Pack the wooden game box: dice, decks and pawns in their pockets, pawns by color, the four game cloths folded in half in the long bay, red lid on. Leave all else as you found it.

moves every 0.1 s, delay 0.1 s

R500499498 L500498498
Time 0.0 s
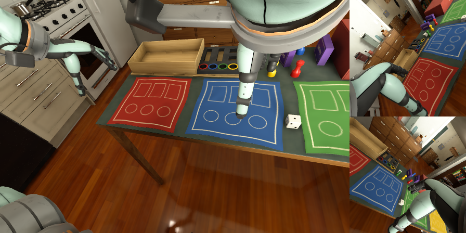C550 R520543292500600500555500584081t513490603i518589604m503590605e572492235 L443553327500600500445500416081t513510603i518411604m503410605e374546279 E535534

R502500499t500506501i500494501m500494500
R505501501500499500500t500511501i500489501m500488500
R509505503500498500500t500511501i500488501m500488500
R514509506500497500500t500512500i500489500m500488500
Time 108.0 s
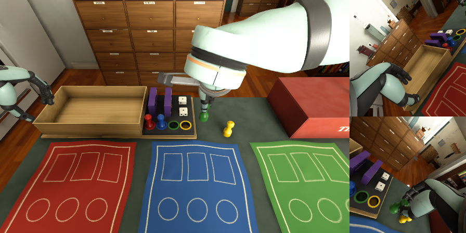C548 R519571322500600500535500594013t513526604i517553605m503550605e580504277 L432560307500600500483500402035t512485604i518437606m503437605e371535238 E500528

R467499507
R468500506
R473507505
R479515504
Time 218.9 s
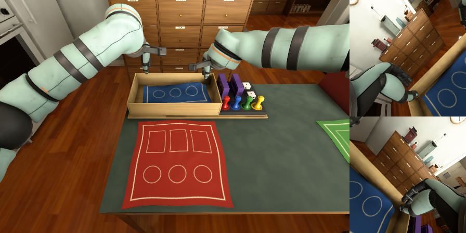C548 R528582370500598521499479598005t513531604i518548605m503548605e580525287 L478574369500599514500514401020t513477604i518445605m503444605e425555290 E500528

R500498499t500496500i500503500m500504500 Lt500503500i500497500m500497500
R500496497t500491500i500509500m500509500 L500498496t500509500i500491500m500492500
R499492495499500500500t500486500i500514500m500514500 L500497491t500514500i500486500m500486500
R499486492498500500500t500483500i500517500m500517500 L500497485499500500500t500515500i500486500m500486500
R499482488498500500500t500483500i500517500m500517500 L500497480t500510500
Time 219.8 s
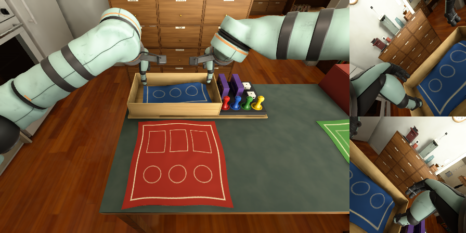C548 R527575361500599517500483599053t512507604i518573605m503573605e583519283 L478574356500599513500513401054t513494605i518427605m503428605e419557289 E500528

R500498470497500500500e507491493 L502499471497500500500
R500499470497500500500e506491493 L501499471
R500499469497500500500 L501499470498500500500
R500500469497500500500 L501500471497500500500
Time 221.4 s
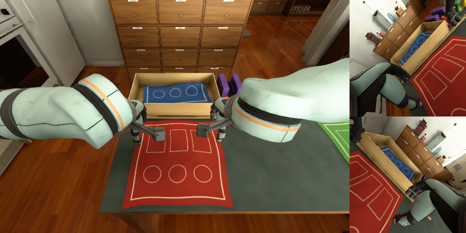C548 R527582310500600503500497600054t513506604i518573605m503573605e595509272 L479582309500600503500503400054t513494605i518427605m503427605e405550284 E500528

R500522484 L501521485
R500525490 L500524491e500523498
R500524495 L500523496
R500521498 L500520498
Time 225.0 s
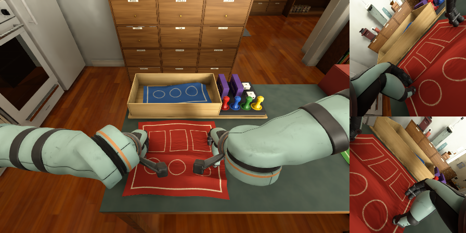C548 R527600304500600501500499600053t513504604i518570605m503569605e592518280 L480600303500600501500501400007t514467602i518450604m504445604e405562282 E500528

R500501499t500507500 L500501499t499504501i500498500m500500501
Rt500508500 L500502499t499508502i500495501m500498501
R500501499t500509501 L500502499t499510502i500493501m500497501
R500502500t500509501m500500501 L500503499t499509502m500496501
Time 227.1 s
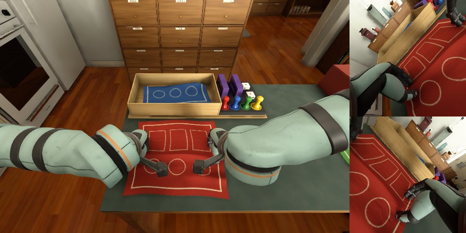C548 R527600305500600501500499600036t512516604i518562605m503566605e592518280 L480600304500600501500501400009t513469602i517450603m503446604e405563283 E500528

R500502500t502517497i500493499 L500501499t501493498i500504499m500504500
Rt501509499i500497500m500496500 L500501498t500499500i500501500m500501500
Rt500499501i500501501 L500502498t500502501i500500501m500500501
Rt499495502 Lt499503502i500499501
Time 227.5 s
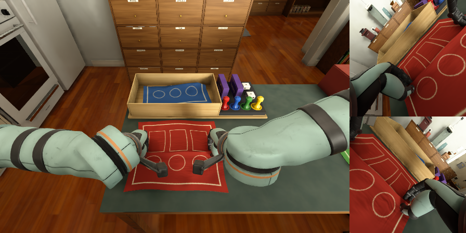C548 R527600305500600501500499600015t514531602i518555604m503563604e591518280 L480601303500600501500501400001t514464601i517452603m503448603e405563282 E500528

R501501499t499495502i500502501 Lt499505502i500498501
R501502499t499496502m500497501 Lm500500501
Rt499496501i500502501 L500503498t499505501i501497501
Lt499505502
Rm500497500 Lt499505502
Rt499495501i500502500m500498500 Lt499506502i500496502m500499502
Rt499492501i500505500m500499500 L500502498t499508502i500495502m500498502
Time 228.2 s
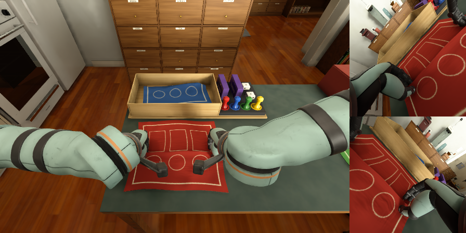C548 R527600305500600502500498600019t513527603i518556605m503562605e592518280 L480601304500600502500502400003t513466602i518451604m503448604e405563282 E500528

Rt499490501i500506500m500500501 Lt499510502
Rt499489502i500505501 Li500494501m500498501
Rt499488502i500504501 Lt500509502i500494501m500497501
Rt499490502i500501501m500498501 Lm500498501
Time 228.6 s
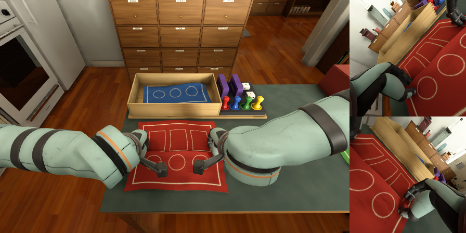C548 R527600305500600502500498600025t513524603i518561605m503562605e592518280 L480600304500600501500501400008t513470603i517450604m504448604e405563282 E500528

Rt500490501 Lt500509502i500495502m500498502
Rt500495501i500497500m500497500 Lt500506502i500498502m500500502
R500502498t500502500i500496499m500498499 Lt500499500i501500500m500500501
Rt501511498i500491498m500495499 Lt501490497i500505498m500503499
Rt502518495i500488497m501493498 Lt501488497i500506498m500503499
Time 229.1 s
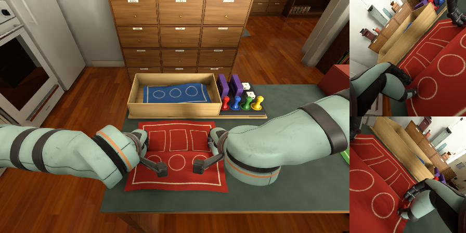C548 R527600305500600502500498600025t513522604i517559605m503561605e592518280 L480600304500600501500501400010t513471604i518450605m504448605e405563282 E500528

Rt502521493i500487496m501492498 Lt501489497m500504499
Rt502522491i499488495m500491497 Lt501492497i500505498m500504499
R500501498i499490496m500491498 L500502498t501490496i500506498m500505499
Rt502515493i500490496m500492498 Lt501491496
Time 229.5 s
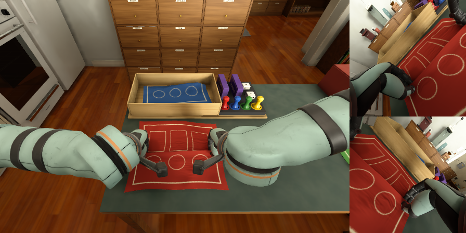C548 R527600304500600501500499600003t514536600i517549602m504554603e591518280 L480600303500600501500501400001t514464602i518453604m503449604e405563282 E500528

R501501499t502513494i500490497m500494499
Rt501510496i500492498 Lt500492497i499505498
R501502499t500507498i500494499m500496500 L501503498t500494498i499504499
Rt500503500i500497500m500497500 Lt500496499m500500501
Rt500500501i500498500m500498500 Lt500497499i500503500m500499501
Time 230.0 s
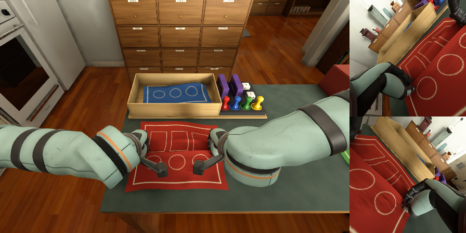C548 R527600305500600502500498600002t514537601i518549604m503553604e592519280 L480600304501600502500502400000t513464602i518452604m503453603e405563282 E500528

Rt499498501i500499500m500498500 Lt500498500i500502500
Rt499497501 Lt500497499i500503499
Lt500496499m500501500
Rt500502500i500498500m500498500 Lt500494498i500504499
R501502499t501511496i499493497m500495499 L500503499t501488495i499508497m500503499
Rt502520490i499487494m500492497 Lt501487495i499509497
L500502499
Rt503521489i500486494m500491497 Lt502485493i500511496m500504499
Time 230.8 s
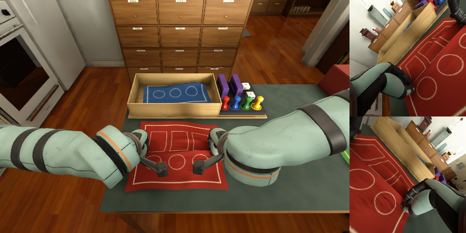C548 R527600305500600502500498600002t513535602i517547603m503552604e591519280 L480600304501600501500501400000t513464603i517453604m503453604e405563282 E500528

R501502499t503523487i500485493m501490497 L500503499t502483492i500513495m500505498
Rt503524487i499484493 Lt503479489i499515493m501506497
Lt503475486i498518492m501507497
Rm500489496 Lt504474485i499518491
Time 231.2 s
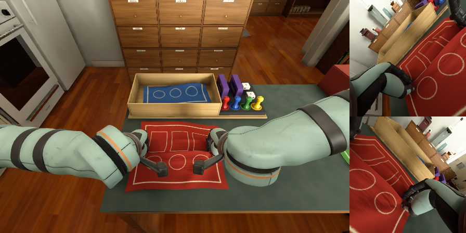C548 R527600305500600502500498600000t512537602i519546603m504552604e592519280 L480600304501600501500501400000t513463603i516453604m504454603e405563282 E500528

Rt505523487i499484492 Li500519491m500507496
Lm500508496
hold
Rt505524487
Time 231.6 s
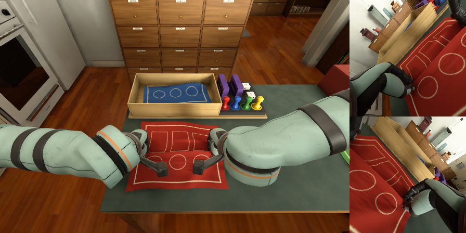C548 R527600305500600502500498600000t511537602i519545604m503552604e592519280 L480600304500600501500501400000t514463603i518454604m503455603e405563282 E500528

Rm501488496 Lt503474485
Li498519491
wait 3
L501500499
L501500499498500501500t502481490i499514494m500504498
L501499498t500498499i500502499m500496501
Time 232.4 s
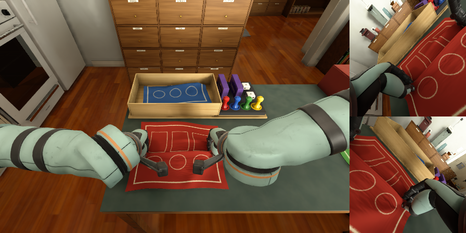C548 R527600305500600502500498600000t512537602i520545604m503552605e592518280 L480600304500600501500501400000t514463603i517454604m503456603e405563282 E500528

L500497498t499507502i500498501m500495502
L500497499t499514502i501491501m500489502
Lt499510502i500495501m500496501
L501498501t500510500i500493500m500494500
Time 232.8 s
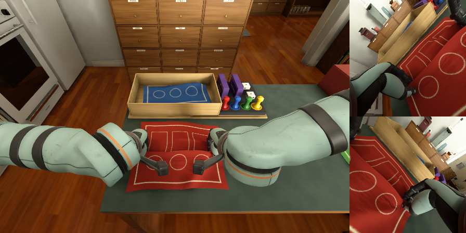C548 R527600305500600502500498600000t512537602i520545604m503552605e592518280 L480600303500600500500500400011t513472605i518448605m503448605e405562283 E500528

L501498502t500502500i500499500m500499500
L500499502t500505500i500495500m500494500
L500499502t500501500i500499500m500498500
L501499502t500506500i500494500m500494500
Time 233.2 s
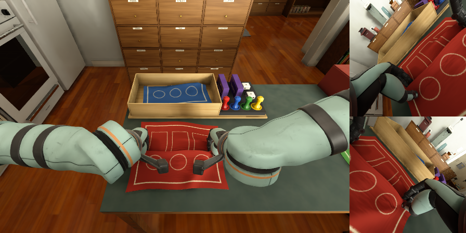C548 R527600305500600502500498600000t512537602i520545604m503552605e592518280 L480600304500600500500500400021t512478605i518444606m503444605e405562283 E500528

L501499502t500501500i500499500m500499500
L501499502t500506500i500494500m500494500
L500499502t500501500i500499500m500499500
L500499502t500506500i500494500m500494500
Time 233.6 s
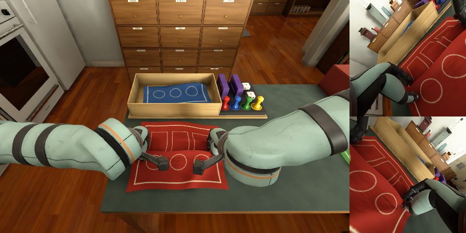C548 R527600305500600502500498600000t512537602i520545604m503552605e592518280 L480600305500600500500500400030t512482605i518440606m503439605e405562283 E500528

L501499502t500501500i500499500m500499500
L501499502t500506500i500494500m500494500
L501498502t501501500i500499500m500499500
L500498502t501506500i500494500m500494500
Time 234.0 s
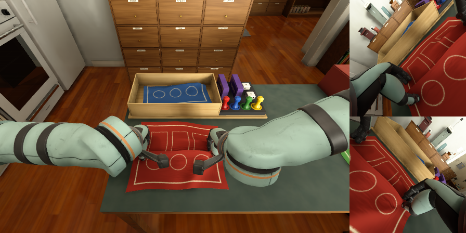C548 R527600305500600502500498600000t512537602i520545604m503552605e592518280 L480600307500600500500500400038t512486605i518435606m503435606e405562282 E500528

L500499502t500502500i500499500m500499500
L501499503t500507500i500494500m500494500
L501499503t500511500i500490500m500490500
L501499502
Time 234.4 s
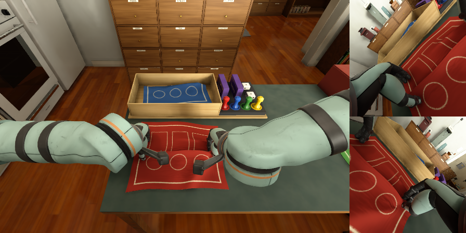C548 R527600305500600502500498600000t512537602i520545604m503552605e592518280 L480599308500600500500500400047t513490605i518431606m503430606e405562282 E500528

L500499501
L500499501
hold
hold
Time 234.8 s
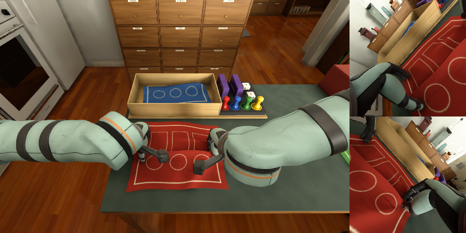C548 R527600305500600502500498600000t512537602i520545604m503552605e592518280 L480600309500600500500500400063t513499605i518423606m503423606e405563282 E500528

hold
L501500499t500501500i500498500m501498500
L501502499501500500500
L501504499502500500500
L501505499
L500505499
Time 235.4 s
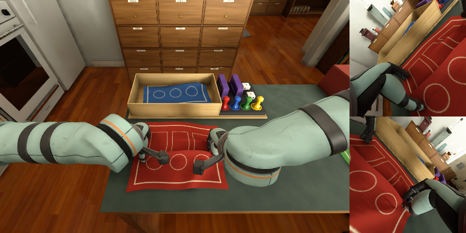C548 R527600305500600502500498600000t512537602i520545604m503552605e592519280 L480600309500600502500502400065t512500605i518421606m503422605e405563282 E500528

hold
L500504499m500498500
L500503499t500501500
hold
Lt501501499
Lt500501500i500499500m500500501
Lt501489501i500506501m500505500
Lt501477499i499514500m500509499
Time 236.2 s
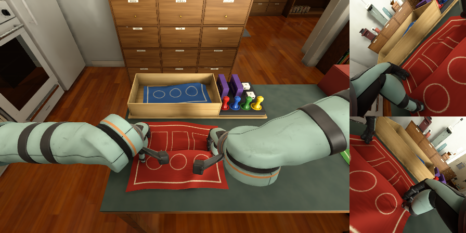C548 R527600305500600502500498600000t512537602i520545604m503552605e592519280 L480600309500600501500501400066t513500604i518421606m503422605e405564283 E500528

Lt501472498i499517500m500511499
L500503500t502466495i499519498m500511499
L500503501i500516497m500509499
Lt502480495i500512497m500511499
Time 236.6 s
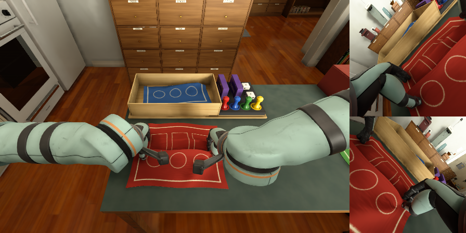C548 R527600305500600502500498600000t512538602i520545604m503552605e592519281 L480600309500600501500501400040t512486605i517435606m504432604e405563283 E500528

Lt500495499m500509500
Rt505524486 Lt499503502i500505500
Lt499506502i501501500
L500503498t499506502i501499501m500505500
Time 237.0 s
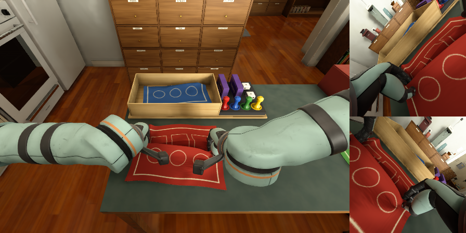C548 R527600305500600502500498600000t512537602i520545604m503552605e592518280 L480600309500600502500502400014t514469602i517444604m503439604e405564282 E500528

Lt499506502
Lt499507502i500499501
Lm500504500
Lt499508502i500498500m500503500
Lt499513502i500493500m500497500
Lt499518502i500488500m500491500
Lt499519502i500488501m500490501
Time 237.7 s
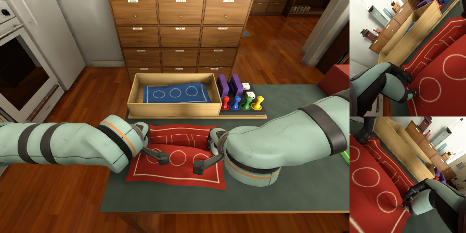C548 R527600305500600502500498600000t512537602i520545604m503552605e592518280 L480600309500600502500502400020t513473603i518441605m503440605e405564282 E500528

Lt499521501i500490500m500490500
Lt499522501i500493500m500492500
Lt500521500m500493500
L501503498t500522500m500495501
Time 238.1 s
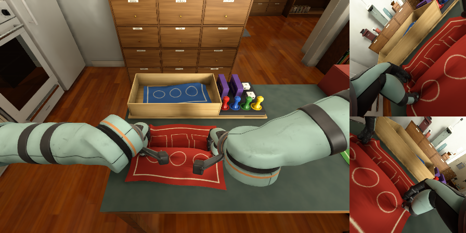C548 R527600305500600502500498600000t512537602i520545604m503552605e592519280 L480600309500600502500502400040t513482603i518429605m503430605e405564282 E500528

Lt500522500i500501500
L500503497t500521499
L500503497t500508500i500501500m500501500
Lt500491500i500507500m500504500
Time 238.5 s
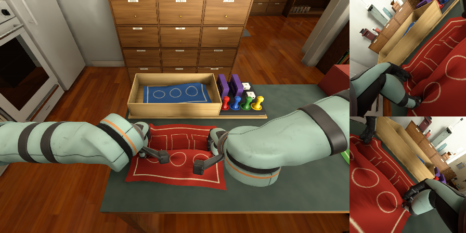C548 R527600305500600502500498600000t512537602i520545604m503552605e592518280 L480600309500600501500501400051t513491604i518428605m503427605e405563282 E500528

Lt501475497i500515499m500509499
Lt502465492i499521497m500513498
Lt503465490i499519496m500514498
Ri497484492 Lt502476492i500514496m500512498
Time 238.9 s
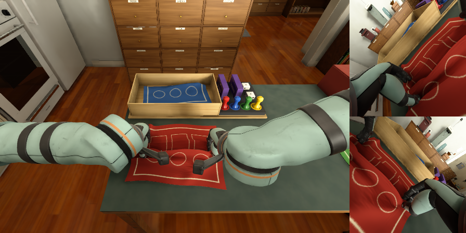C548 R527600305500600502500498600000t512538602i520545604m503552605e592519281 L480600309500600501500501400029t513479604i517442604m503434604e405563283 E500528

Lt501492497i500507498m500508499
Lt499507503i500498501m500501501
Lt498520506i500490502m500495502
Lt498524506i500488502m500493502
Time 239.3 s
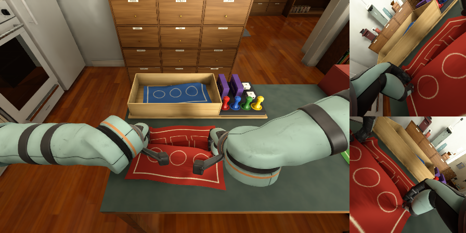C548 R527600305500600502500498600000t511537602i517545604m503552605e592518280 L480601309500600502500502400004t515462599i517448603m503443603e405564282 E500528

Lt499521504i501486502m500492502
Lt499519502i501488502m500493502
Lt499518501i501492501m500494501
Lt499518501i500494500
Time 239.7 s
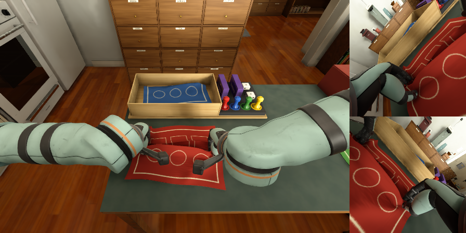C548 R527600305500600502500498600000t511537602i517545604m503552605e592518280 L480600309500600502500502400029t513478604i518436605m503437605e405564282 E500528

Lt499516501
Lt499515500i500497500
Rm501488495 Lt499504501i500504500m500503500
Lt500501501
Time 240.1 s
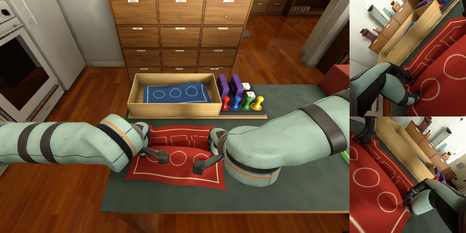C548 R527600305500600502500498600000t511537602i517545604m503552605e592518280 L480600309500600502500502400039t513484604i518431605m503434605e405563282 E500528

Lt500500501i500505500
Lt500498500m500502500
Lt501487497i500510498m500506498
Lt502478494i499515497m500509498
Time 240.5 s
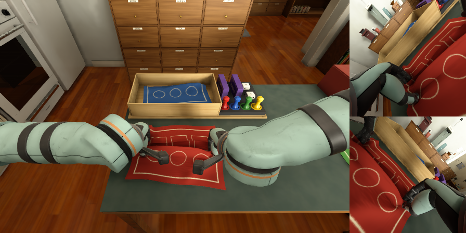C548 R527600305500600502500498600000t511537602i517545604m503552605e592519280 L480600309500600501500501400034t513482604i518436606m503436605e405563282 E500528

Lt503472490i499518495m500511497
Lt502477492m500508498
Lt501491497i500508498m500506499
L500501498t500500501i500503500m500503501
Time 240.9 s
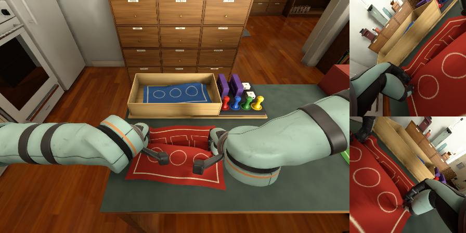C548 R527600305500600502500498600000t511537602i517545604m503552605e592518280 L480601309500600502500502400002t515462599i517449603m503445603e405564282 E500528

L500502499t499504502i500501500
L501503499t499505503i500501501
Lt499506503i500499501m500501501
Lt499506503i500498502
L500504498t499506502i501497501m500500501
Lt499508502i501496501m500499501
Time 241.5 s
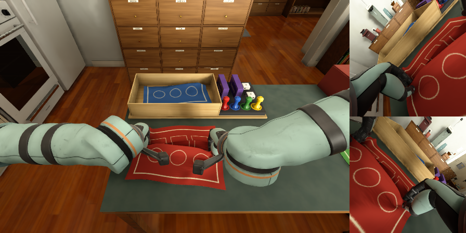C548 R527600305500600502500498600000t510537602i517545604m503552605e592519280 L480600309500600502500502400004t514465602i517450604m503447604e405564282 E500528

Lt499511503i501495501m500497501
L500503499t499511503i500495501
Lt499509503i500497502m500499502
Lt499510503i500497502
Lt499508502i500498501m500499501
Lt500495499i500504499m500502500
L501503498t501485495i500510496m500505498
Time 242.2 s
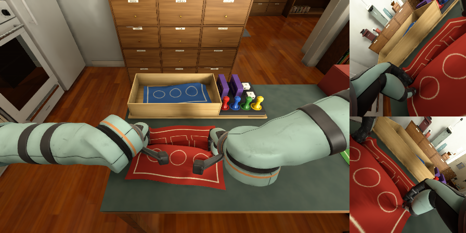C548 R527600305500600502500498600000t511537602i517545604m503552605e592519281 L480600309500600502500502400009t514469603i518449605m504447605e405564282 E500528

Lt502482493i499512496m500506498
Lt503477488i499515493m500509496
Lt502480490
L500503499t503479489i499516493m501508497
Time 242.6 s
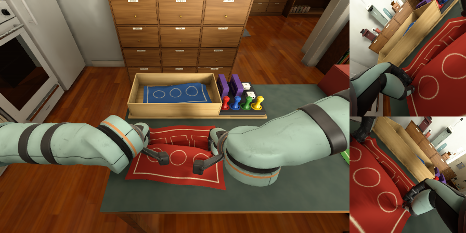C548 R527600305500600502500498600000t511537602i517545604m503552605e592518280 L480600309500600502500502400001t513463601i517451604m503449604e405564282 E500528

Lt503478488i499517493m501509497
Li500518492
Lt505477487
Lm500509496
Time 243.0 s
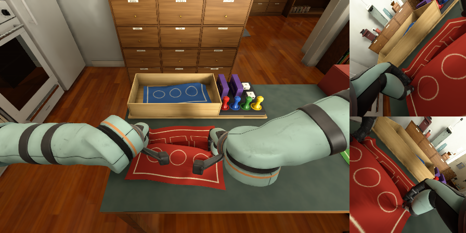C548 R527600305500600502500498600000t511537602i517545604m503552605e592519280 L480600309500600502500502400000t513463602i518451604m504450604e405564282 E500528

Lm500510496
hold
Lt501476487i494517492
hold
hold
